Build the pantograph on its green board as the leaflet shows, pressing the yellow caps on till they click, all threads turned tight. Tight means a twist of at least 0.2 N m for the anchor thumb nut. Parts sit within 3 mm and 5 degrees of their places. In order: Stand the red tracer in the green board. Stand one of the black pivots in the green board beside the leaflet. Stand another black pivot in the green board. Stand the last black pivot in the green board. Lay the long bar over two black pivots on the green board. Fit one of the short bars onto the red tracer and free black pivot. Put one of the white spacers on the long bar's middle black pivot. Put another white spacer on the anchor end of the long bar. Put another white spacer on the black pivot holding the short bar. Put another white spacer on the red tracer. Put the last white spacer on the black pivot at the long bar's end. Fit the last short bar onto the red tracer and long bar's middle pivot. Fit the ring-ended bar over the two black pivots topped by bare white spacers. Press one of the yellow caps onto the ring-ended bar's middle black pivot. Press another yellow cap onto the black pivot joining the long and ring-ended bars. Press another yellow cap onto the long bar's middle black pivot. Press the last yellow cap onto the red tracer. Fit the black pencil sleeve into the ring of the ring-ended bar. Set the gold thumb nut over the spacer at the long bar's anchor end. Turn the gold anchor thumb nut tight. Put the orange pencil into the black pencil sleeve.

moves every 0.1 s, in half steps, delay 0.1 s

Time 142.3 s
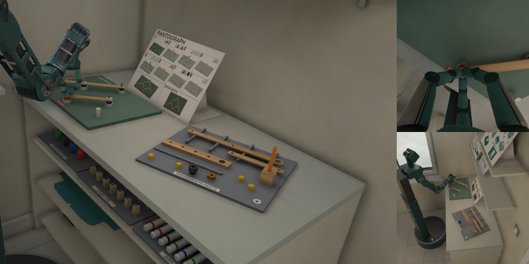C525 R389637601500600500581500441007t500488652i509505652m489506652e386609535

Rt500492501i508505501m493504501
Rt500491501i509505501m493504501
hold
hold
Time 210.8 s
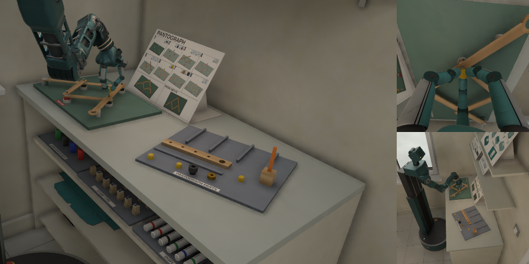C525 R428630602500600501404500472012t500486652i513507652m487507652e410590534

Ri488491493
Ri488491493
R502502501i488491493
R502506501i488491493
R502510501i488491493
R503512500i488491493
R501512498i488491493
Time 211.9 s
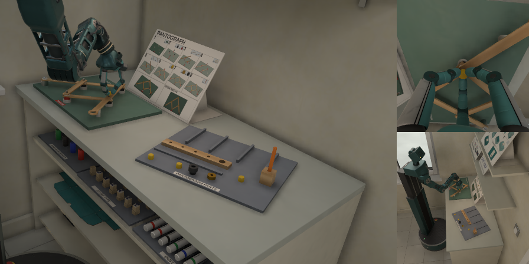C525 R429633603500600501404500472012t500486652i513507652m487507652e410591533

Ri488491493
Ri489491493
Ri489491493m512492493
Ri489491493m512492493
Rt500512494i485489490m516490490
Rt500522487i473482479m528483479
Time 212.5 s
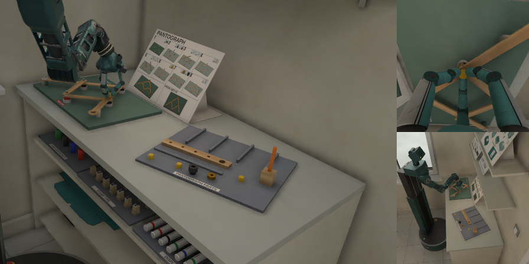C525 R429635603500600501404500472012t500486652i513507652m487507652e410591533

R498502499t500530480i465478468m536479467
R498508499t500530479i465478468m536479467
R498514499i465478468
R497520498t500529480i465478468
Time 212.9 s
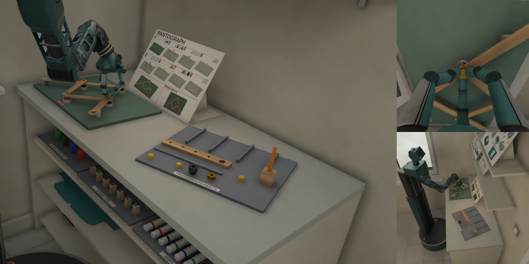C525 R429635603500600501404500472010t500487651i512507651m488507651e410591533

R495524496i465478468
R495526496i466478468m535479468
hold
hold
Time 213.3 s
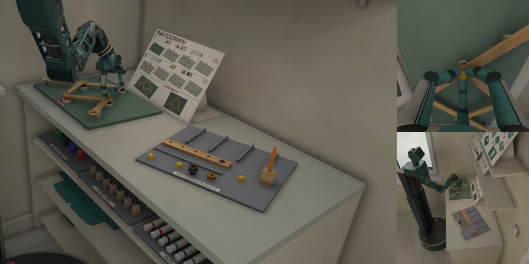C525 R429636603500600502404501473010t500487651i512507651m488507651e410591533

R498510499
R501502498t500523486i472484479m529484478
R501500498t500508496i489494494m511494494
R501502498497500500500t500499500i499500500m501500500
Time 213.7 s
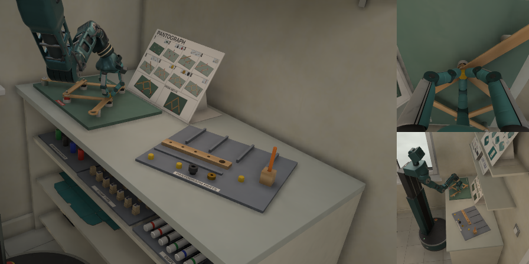C525 R429635603500600501404500472010t500487651i512507651m488507651e410591533

Rt500499500i501500500m499500500
Rt500499500m499500500
R500502500t500498499i501501499m499501499
Rt500497499i503501499m498501499
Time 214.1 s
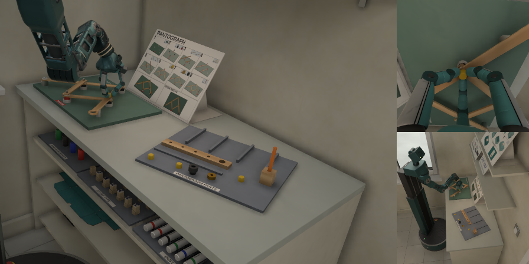C525 R429635603500600500404500472016t500485652i514508651m486508652e410591533

Rt500497499m498501499
Rt500498500m498501500
Rt500498501i501501501m498501501
R500496500t500498501i502501501m498501501
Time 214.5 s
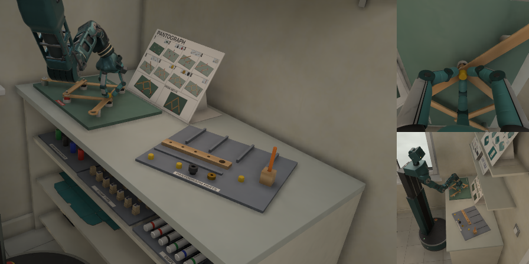C525 R429635603500600500404500472021t500481651i516509651m483510651e410591533

R502480497t500498501i502501501m498501501
R510462490t500498501i502501501
R531452468500504500500
R551452446500510500500
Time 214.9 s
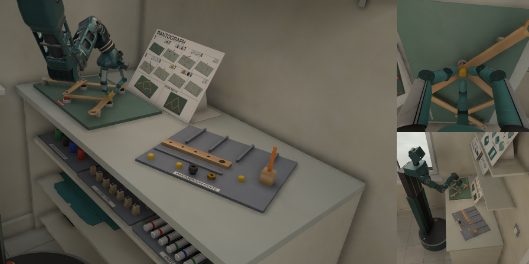C525 R430630601500600500404500473025t500479652i518510652m482511652e410591533

R564460431500512500500
R572470424500512500500
R576478422500512500500
R576484422498512499500
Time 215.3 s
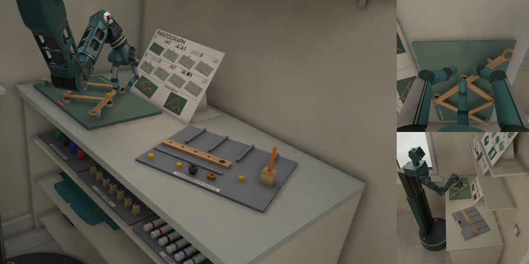C525 R445622586500600501402500481026t500479652i519511652m482511652e416595526

R574488421498514499500
R576490419498514499500
R576492419498514499500
R576496419498514499500
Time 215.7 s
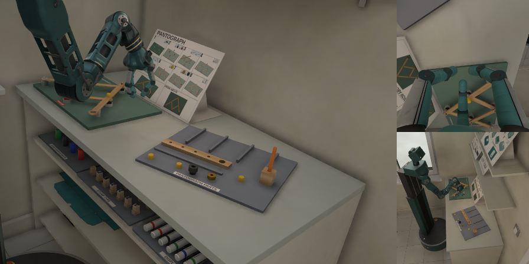C525 R462619568500600501400500491026t500479652i519511652m482511652e421598517

R573498420500514500500
R573498420500514500500
R574500418498514499500
R574502418498514499500
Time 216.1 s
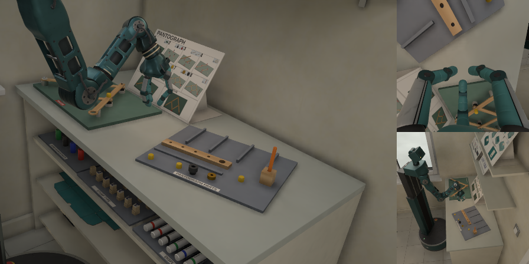C525 R478619550500600501400500502026t500479652i519511652m482511652e427600510

R574500418500514497500
R572500417500514497500
R573502420500514497500
R574502421500514500500
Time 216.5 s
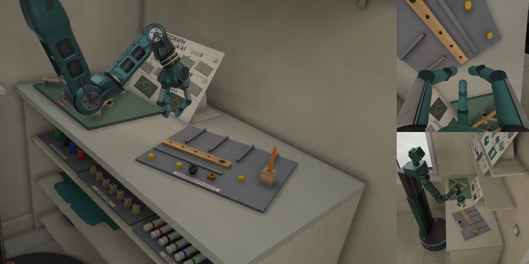C525 R494619532501600501401501513026t500479652i519511652m482511652e432601503

R579504422500514500500
R582508424498512499500
R583512430498512499500
R583514432498512499500
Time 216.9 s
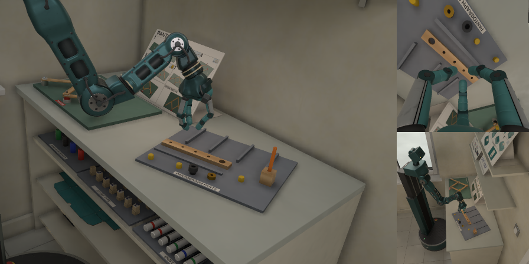C525 R511620515500600501403500522026t500479652i519511652m482511652e441598498

R587518438498512499500
R590522440498510499500
R592526444500510500500
R590528447501510498500
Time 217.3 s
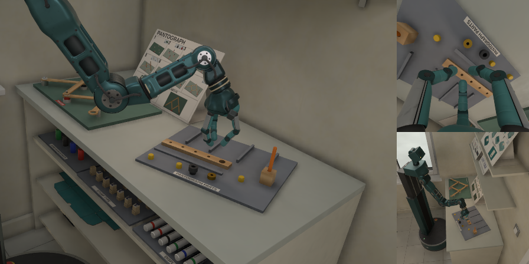C525 R533625500499600500405499532026t500479652i519511652m482511652e456591493

R578530456500508497500
R564530465498506499500
R544526478
R527520490
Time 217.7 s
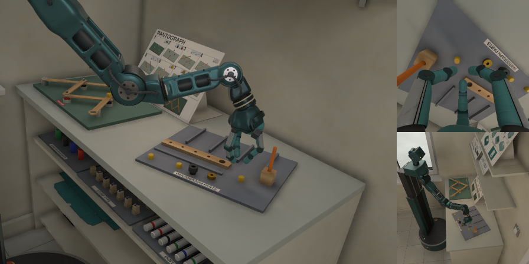C525 R546631492499600500407499536026t500479652i519511652m482511652e464585491

R512514497
R503510500
hold
R499502502
